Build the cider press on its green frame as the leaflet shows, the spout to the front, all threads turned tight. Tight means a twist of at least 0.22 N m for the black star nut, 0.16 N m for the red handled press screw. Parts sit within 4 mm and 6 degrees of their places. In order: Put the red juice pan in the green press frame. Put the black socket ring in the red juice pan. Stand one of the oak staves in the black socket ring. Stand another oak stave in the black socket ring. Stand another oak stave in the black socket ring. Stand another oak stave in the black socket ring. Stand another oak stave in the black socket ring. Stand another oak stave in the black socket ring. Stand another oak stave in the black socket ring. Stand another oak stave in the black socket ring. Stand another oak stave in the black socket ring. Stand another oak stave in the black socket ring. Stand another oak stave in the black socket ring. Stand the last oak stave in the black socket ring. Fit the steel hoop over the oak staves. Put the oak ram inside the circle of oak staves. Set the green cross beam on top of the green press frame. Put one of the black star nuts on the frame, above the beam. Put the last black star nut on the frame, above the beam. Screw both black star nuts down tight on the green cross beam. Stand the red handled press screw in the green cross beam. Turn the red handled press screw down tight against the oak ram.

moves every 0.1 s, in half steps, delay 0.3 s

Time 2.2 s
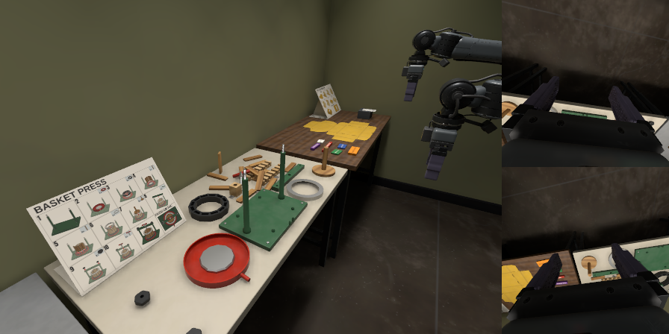C526 R663554524500600500444500417094e743513483 L627585417500600500444500417094e703530368

hold
L500500502
L500498508500506502500
L498496519501512504500
L496492531501520506500
L495488544501528506500
L496484558500538510500
L497480570501546512500
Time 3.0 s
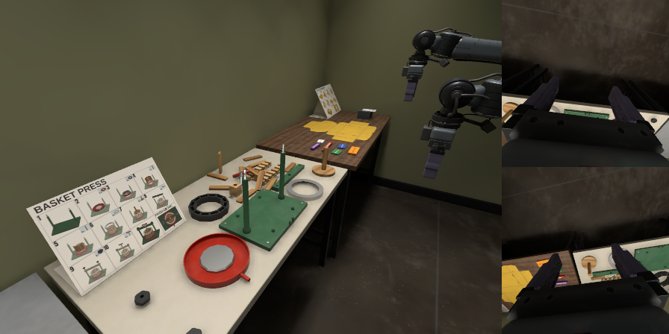C526 R663554524500600500444500417094e743513483 L627584419499600500441499419094e703530369

L500480578501552514500
L504476587499560516500
L510472596498566519500
L513472601496572521500e477486525
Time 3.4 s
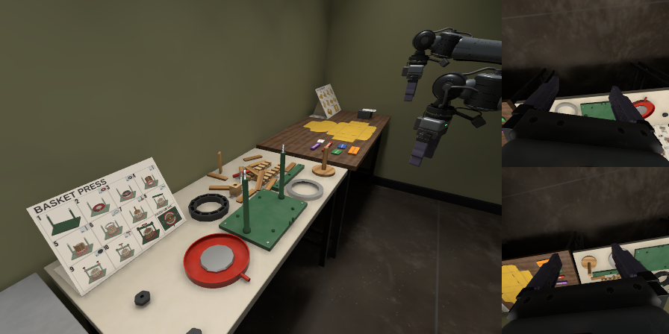C526 R663554524500600500444500417094e743513483 L626581431492600502421495439094e699529372

L520472604495580524500e477484527
L529472606491586526500e473480526
L535474605487590527500e469478527
L542480601484594530500e469476529
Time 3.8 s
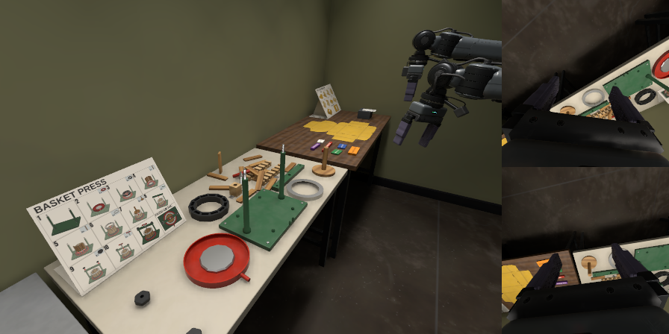C526 R663554524500600500444500417094e743513483 L628575452480598507403481485094e694526377

L549486594480598531500e469474527
L552492583477600534500e469470527
L552502571473602534500e469470525
L551512559469604535500e467466526
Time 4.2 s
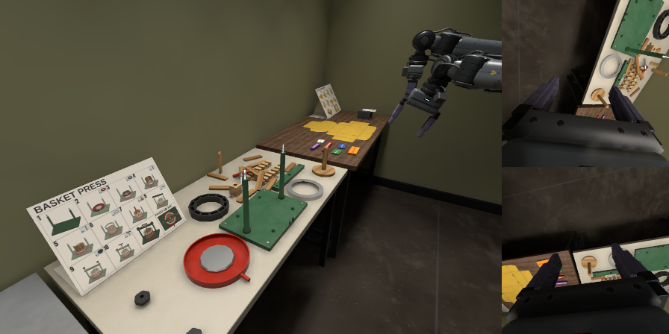C526 R663554524500600500444500417094e743513483 L635570475467593516422464551094e687521383

L545516548465604536500e465464526
L531516540465604538500e460458525
L517508543471608537500e452448523
L504488546480606531500e445436518
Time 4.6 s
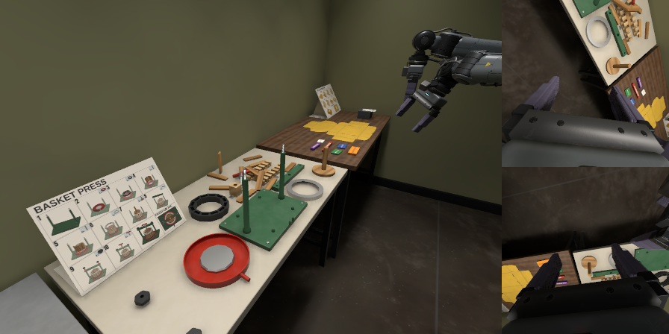C526 R663554524500600500444500417094e743513483 L645570490460588525482466592094e680514389

L496468548492592520500e443432512
L497452544502578508500e446432507
L504442538506568499500e451432502
L508434529507560494500e455432499
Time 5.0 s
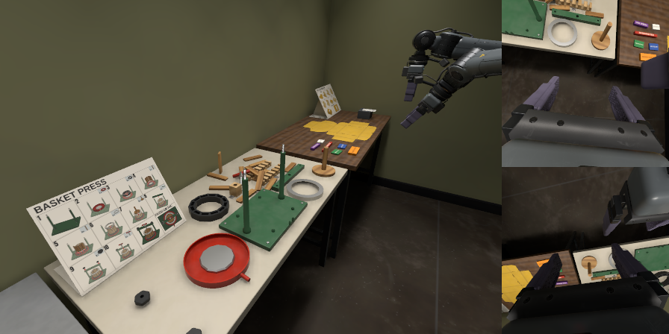C526 R663554524500600500444500417094e743513483 L651571501461583540569498572094e670502394

L510428518509554492500e457432501
L514428507506550491500e462432496
L516428497504550489500e468434495
L517432484502550489500e472436494
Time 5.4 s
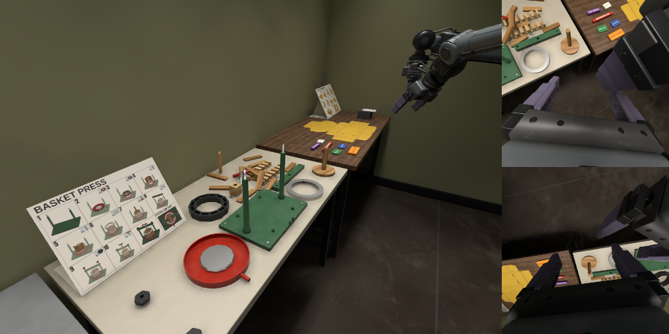C526 R663554524500600500444500417094e743513483 L652560509485581557597499526094e659487395

L515438472498550492500e477432497
L511446463495550497500e483436497
L506458450494552501500e485438497
L499474439490556508500
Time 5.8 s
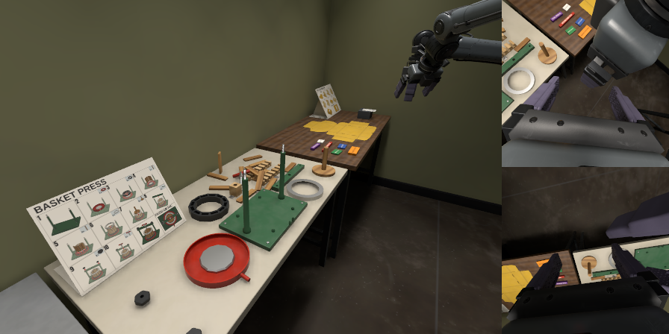C526 R663554524500600500444500417094e742513483 L655545508513579560599493488094e652473394

L490490435489554515500
L486502442489548515500
L480510447489540515500
L478510456491534516500
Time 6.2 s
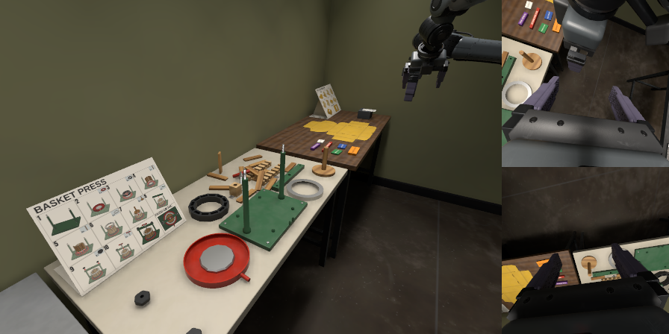C526 R663554524500600500444500417094e743513483 L655537497532583546587494451094e648459394

L479510461493530514500
L481508467492526512500e507492513
L484506473494520509500e506494511
L487504476495516507500e504490507
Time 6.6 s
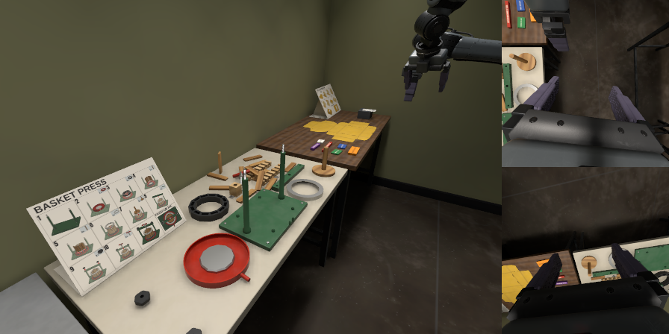C526 R663554524500600500444500417094e743513483 L651538486533590529567499426094e649451396

L488502484495512507500e504490507
L492504490497508505500
L497500495
hold
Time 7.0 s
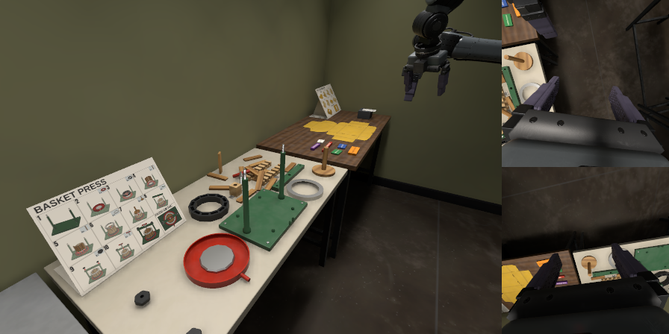C526 R663554524500600500444500417094e743512483 L647539479531593520554500416094e650449398

hold
hold
hold
R493496504502496502500
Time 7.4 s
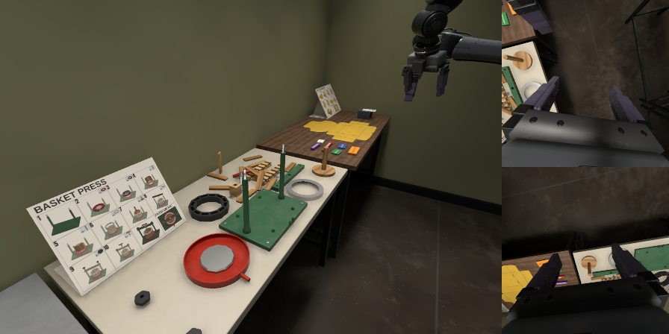C526 R663554524500600500444500417094e743513483 L646540478529594518551500414094e650448398

R481486508509488504500
R466476513516480509500
R451466519523472513500
R437454522530462514500
R423440523536452515500
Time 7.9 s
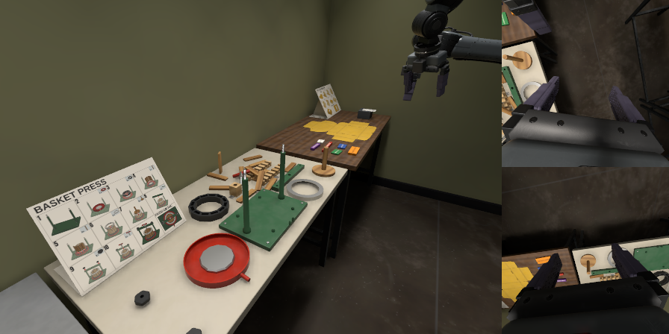C526 R661553525499600503448502415094e742512484 L646540478529594518551500414094e650448398

R412430519543444517500
R404422512547436517500e488472531
R400414503552430513500e486468532
R396410490560424512500e488462537
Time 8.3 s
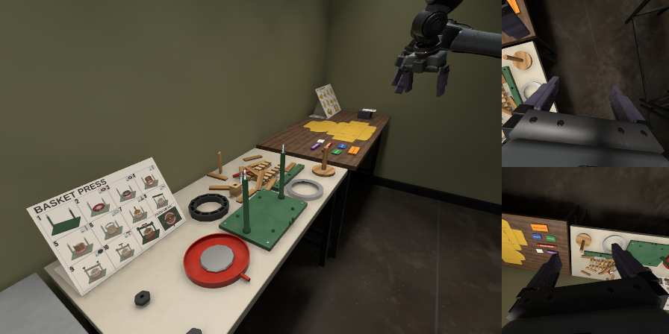C526 R647543529485596522473518405094e740508489 L646540478529594518551500414094e650448398

R399414477565420509500e490458541
R407424465566416502500
R417436454569414498500
R429454448570412493500
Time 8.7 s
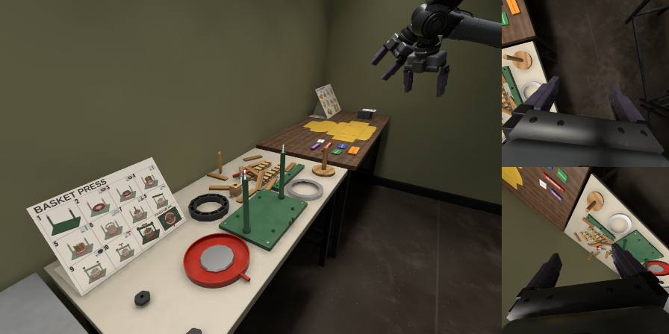C526 R626524530458580543518554418094e736500496 L646540478529594518551500414094e650448398

R448476446571414487500
R465498450570416483500e503448542
R481518461567420480500e505444544
R501536475562424476500e509446541
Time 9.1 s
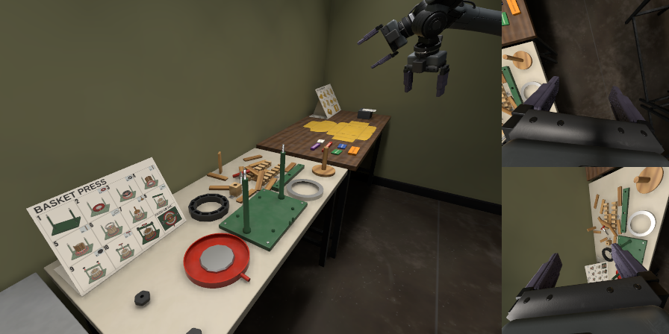C526 R607510520430558542555581480094e734490505 L646540478529594518551500414094e650448398

R520550488558428473500e512450538
R535558503553434470500e514448536
R547562519547440470500e513450532
R556560531538446469500e514454528
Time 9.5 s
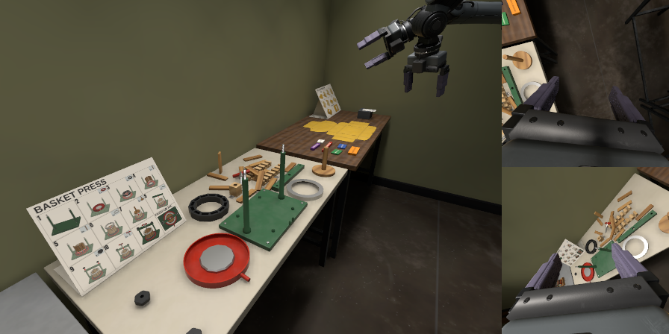C526 R603513512418553523556563554094e735478514 L646540478529594518551500414094e650448398

R562558540533454471500e513458524
R563550544527460472500e514464519
R563542544521466475500e512468518
R558534541516472478500e514472516
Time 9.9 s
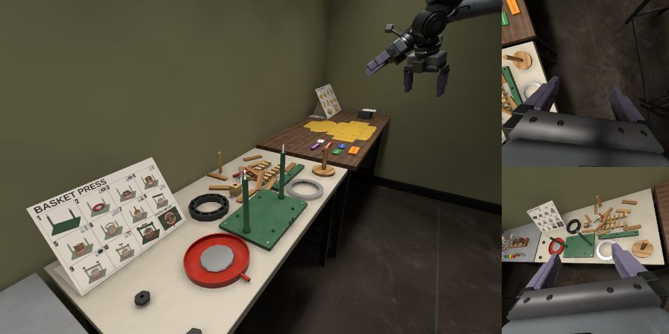C526 R612526515425565507531525592094e738467521 L646540478529594518551500414094e650448398

R550526534513478483500e509478512
R536516527509484486500e509482506
R527512519504490491500e503490505
R512506510501496496500
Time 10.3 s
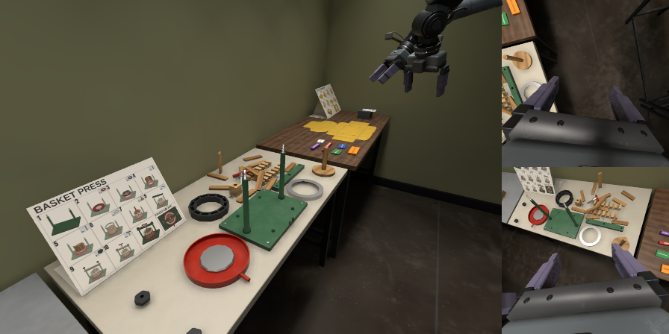C526 R626536524437578501508505600094e742460525 L646540478529594518551500414094e650448398

R504502501 L500500500
hold
hold
hold
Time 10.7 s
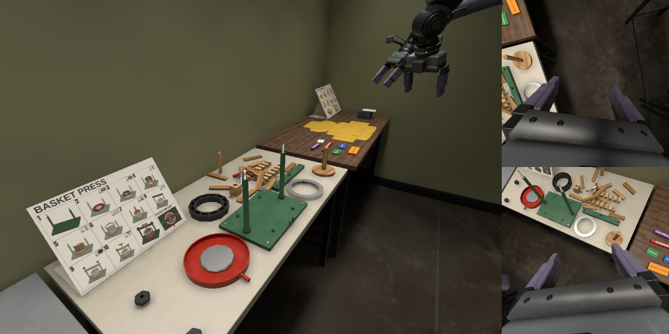C526 R632539529442582499499500600094e743458527 L646540478529594518551500414094e650448398

B507501506
B520503517
B535505529
B546507539
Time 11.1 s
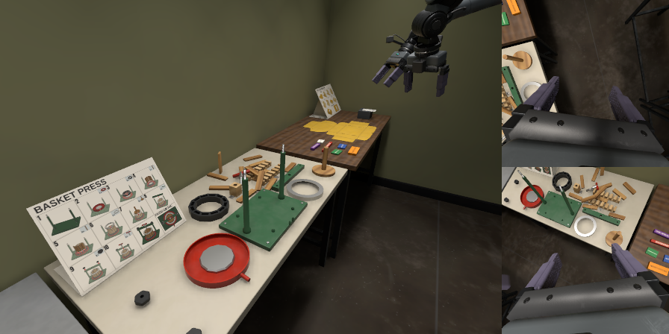C526 R632539529443582499499500600094e743458527 L646540478529594518551500414094e650448398

B553509545
B553509546
B548508541
B537506532
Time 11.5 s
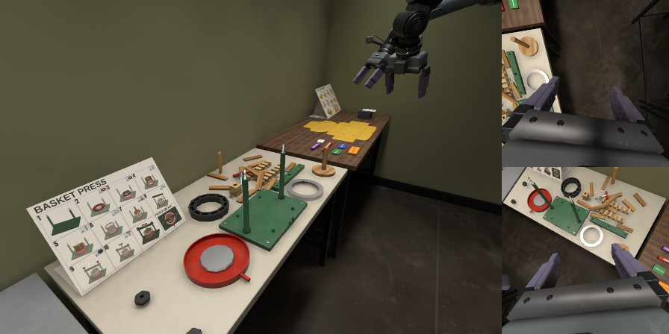C526 R605539522443582494490500599094e721458530 L624540472527594521559500419094e638448394

B523503520
B509501509
B510499509
B523498520
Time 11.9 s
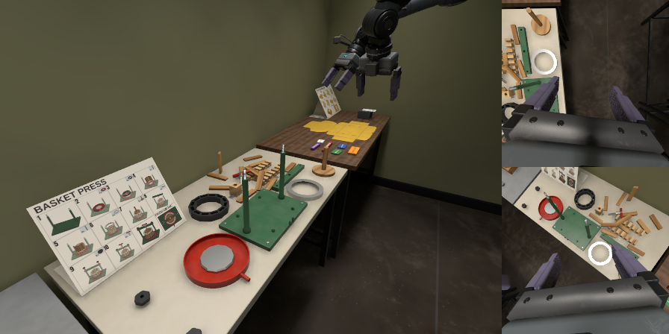C526 R574538510444582487478500598094e685458532 L598539463525594524568500427094e620448387

B540497534
B551497543
B555497546
B552497544
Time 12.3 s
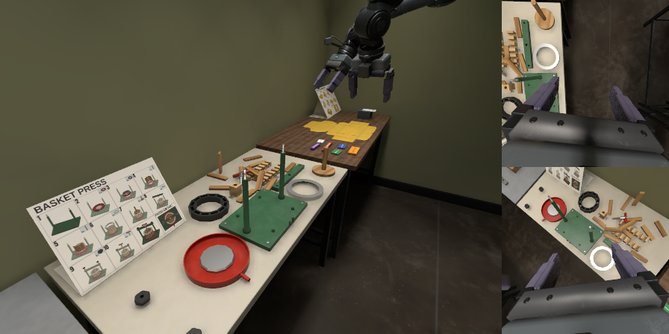C526 R563539506445582485474500596094e674458532 L590540460524594525572500430094e615449385

B545498538
B532498528
B516499514
B508499507
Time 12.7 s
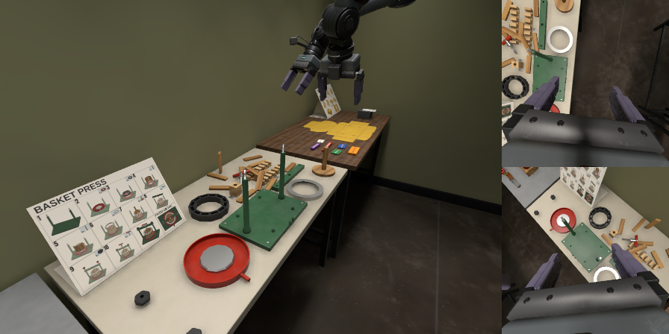C526 R530539491447582477461500592094e638458532 L563539449520594528580500441094e599448378

B514495513
B529491527
B543488539
B552486545
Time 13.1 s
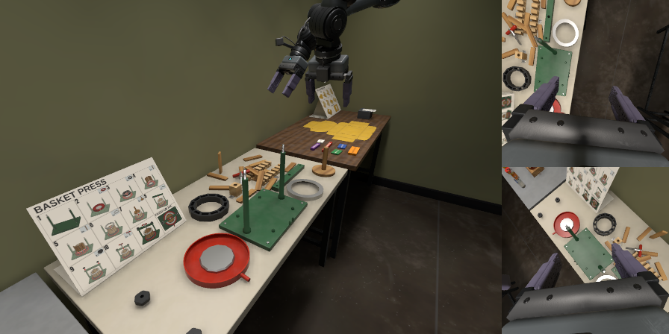C526 R521539486448582475457500590094e622458531 L556540445519594529583500444094e593448375

B553485546
B548486542
B539489535
B525493523
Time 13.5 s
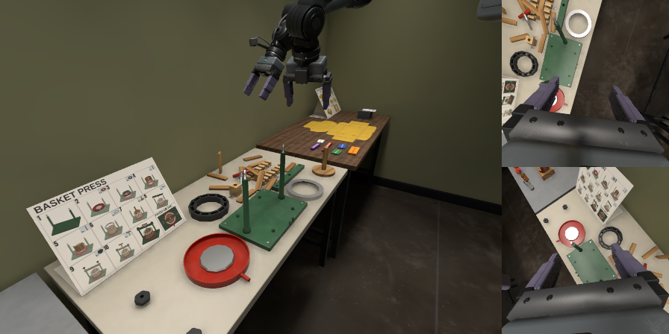C526 R496539471452582469446500584094e596458529 L535540436515594531589500455094e583448371

B511497510
B508496508
B518489519
B533482533
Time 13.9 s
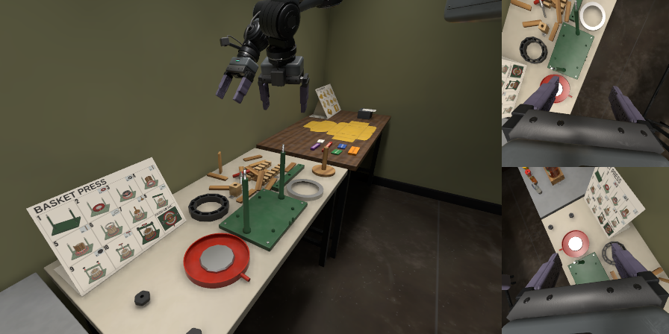C526 R478538459455582464439500579094e569458525 L520539427512594532593500463094e573448366

B544476542
B548474547
B547475546
B541478540
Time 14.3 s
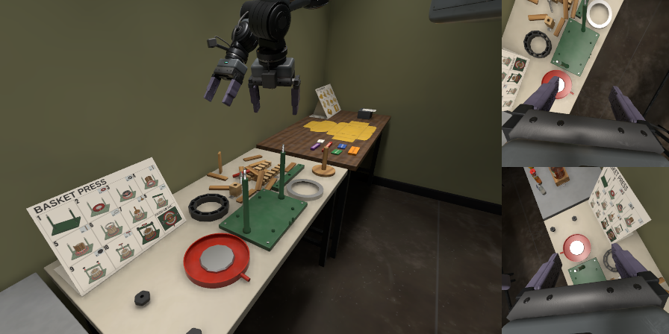C526 R467539451457582461433500574094e556458524 L512540422510594533595500470094e569448365

B530483530
R502502502 B516491517
hold
hold
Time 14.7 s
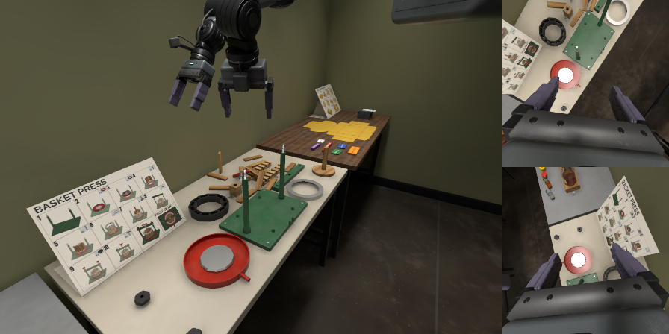C526 R449539435462582457425500566094e524458517 L496539412506594534598500481094e559448362

hold
hold
hold
hold
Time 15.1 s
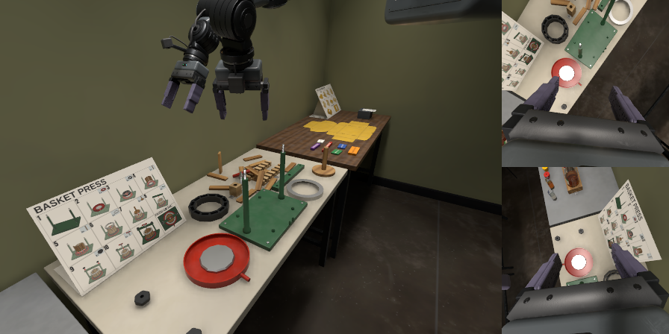C526 R445539431464582456423500564094e518458515 L494540409505594534599500484094e557448361

R500502500 L500502500
R500510500e500510500 L500510500e500510500
R500520500e500520500 L500520500e500520500
R502530500e500530500 L502530500e502532498
R500538500e500538500 L500538500e500538500
R500548500e500544498 L500548500e498544502
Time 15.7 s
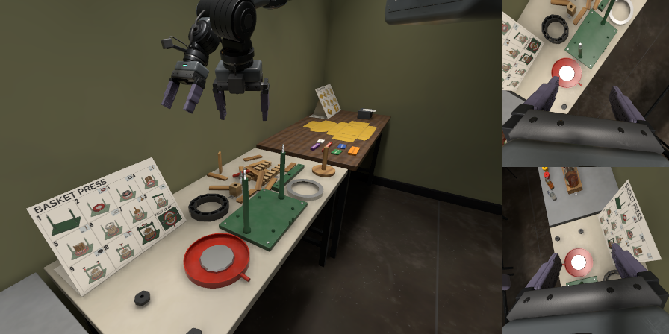C526 R445540431463582455423500564094e518459515 L493541409505594534599500484094e557449361

R500552500e500548498 L500552502e498546502
R500548500e500548500 L500548500e500546500
R500546500e500546500 L500546500e500546500
R500542500e500542500 L498542500e500544500
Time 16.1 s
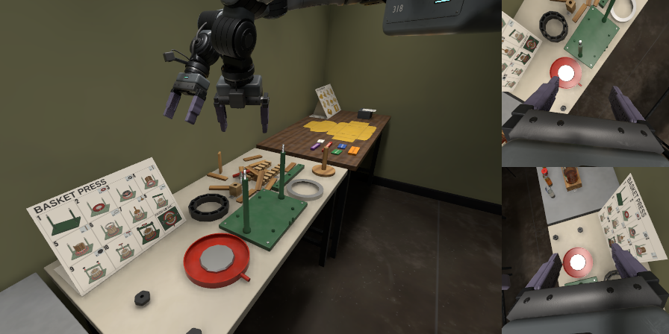C526 R445548431464582456423500564094e518467515 L493549409505594534599500484094e557458361

R502542500e500542500 L500542500e500542500
R500538500e500540500 L500538500e500538500
R500538500e500536500 L500536500e500536500
R500536500e500536500 L500536500e502538498
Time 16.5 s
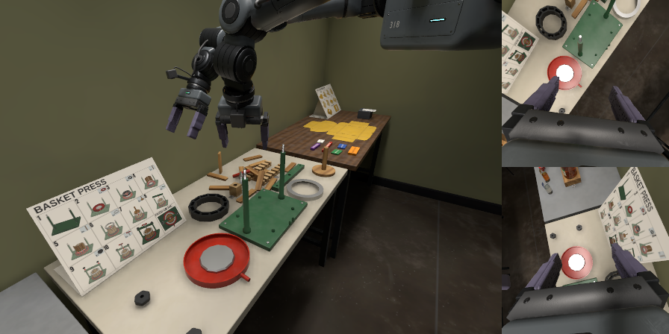C526 R445559431464582456423500564094e518477515 L493560409505594534599500484094e557468361

R500538500e500540500 L500540500e500540500
R500538500e500540500 L500540500e500538500
R500540500e500540500 L500540500e500538500
R500540500e500540500 L500540500e500540500
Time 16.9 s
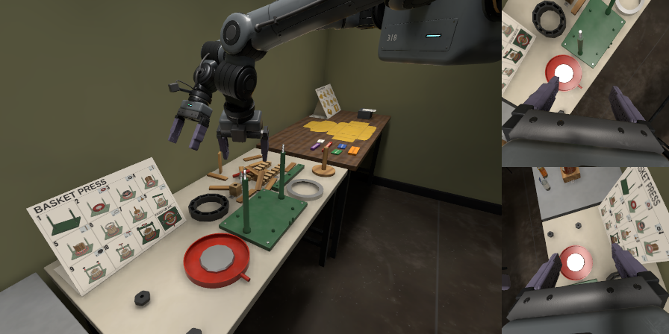C526 R445567431464582455423500564094e518485515 L494568409505594534599500484094e557476361

R500538500e500538500 L500536500e500538500
R500534500e500534500 L500532500e502536498
R500536500e500536500 L500536500e502538498
R500540500e500542500 L500542500e500540500
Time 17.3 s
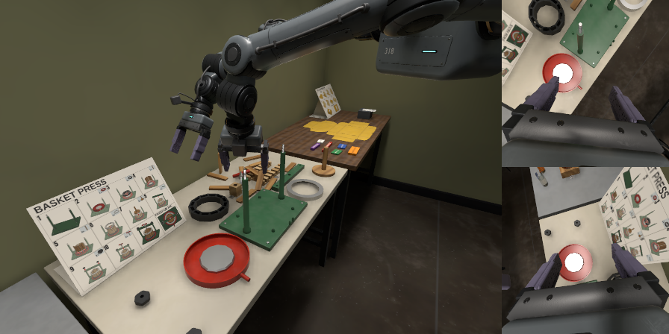C526 R445576431464582455423500564094e518494515 L493577409505594534599500484094e557485361

R500542500e500542500 L500542500e500542502
R500542500e500540500 L500540500e500542500
R500536500e500538500 L500538500e502538498
R500528500e500534502 L500530500e502534498
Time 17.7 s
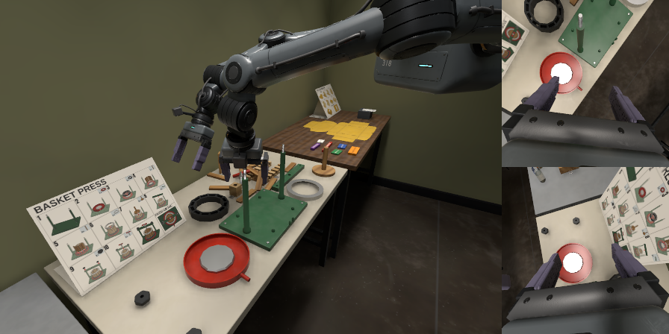C526 R445585431464582455423500564094e518503515 L494586409505594534599500484094e557494361

R500518500e500524502 L500518500e500522498
Re500510500 Le502508498
hold
R498502500
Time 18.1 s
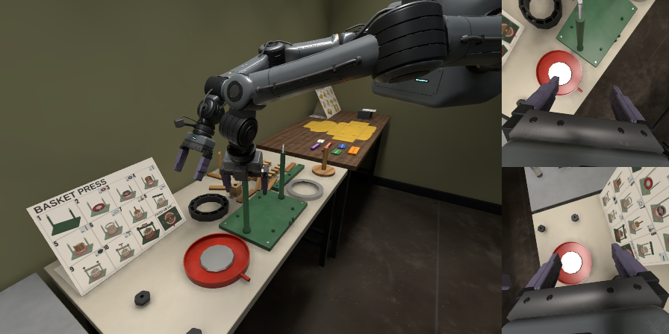C526 R445593431464582455423500564094e518511515 L494593409505594534599500484094e557502361

L500502500
R500502500
hold
R500506500 L500506500
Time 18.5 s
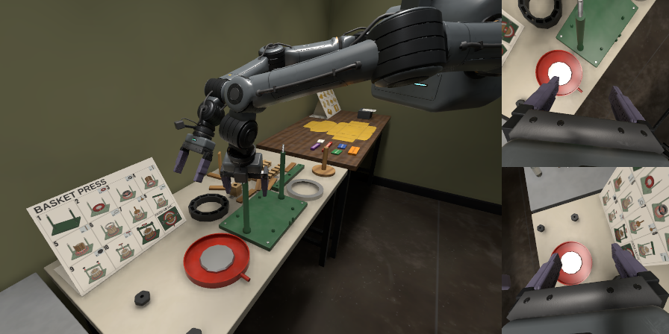C526 R445593431464582455423500564094e518512515 L494594409505594534599500484094e557503361

R500514500e500514500 L500514500e500514500
R502526500e500526500 L500524500e500526500
R502534500e500534500 L502534500e500534500
R500542500e500538498 L500542500e500538502
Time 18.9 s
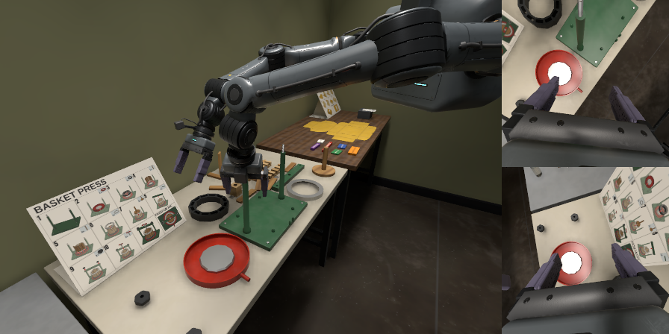C526 R445594431464582455423500564094e518513515 L493595409505594534599500484094e557503361

R500546500e500542498 L500546500e500542502
R500540500e500540500 L500540500e500540500
R500538500e500540500 L500540500e500540500
R500534500e500534500 L500534498e502534498
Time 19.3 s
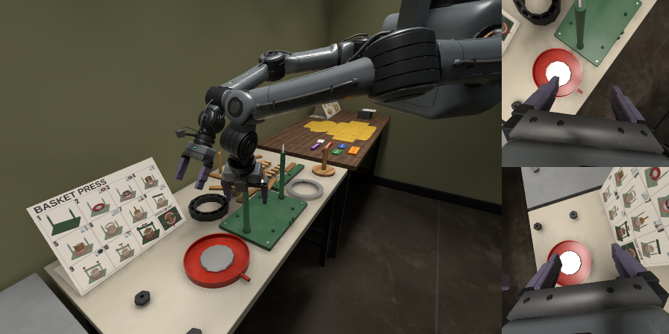C526 R445601431464582456423500564094e518520515 L493602409505594534599500484094e557510361

R500532500e500532500 L500532500e500532500
R498532500e500534500 L498532500e500534500
R500540500e500538500 L500538500e500538500
R500540500e500538500 L500540500e500538500
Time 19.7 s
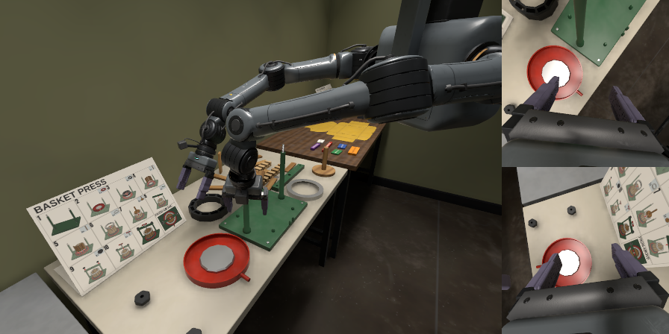C526 R445610431464582456423500564094e518528515 L494611409505594534599500484094e557519361

R502540500e500542500 L500540500e500540500
R500538500e500540500 L500538500e500540500
R500538500e500536500 L500538500e500536500
R500540498e500538500 L500540500e500540500
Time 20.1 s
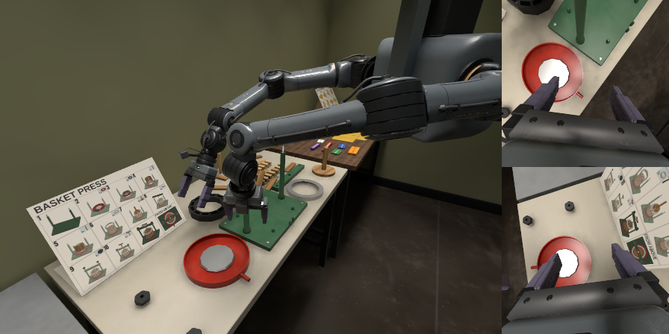C526 R445617431464582455423500564094e518536515 L493618409505594534599500484094e557527361

R500542500e500542500 L500542500e500544500
R500540500e500542500 L500542500e500542500
R500540500e500540500 L500540500e500540500
R500540500e500540500 L500538500e500538500
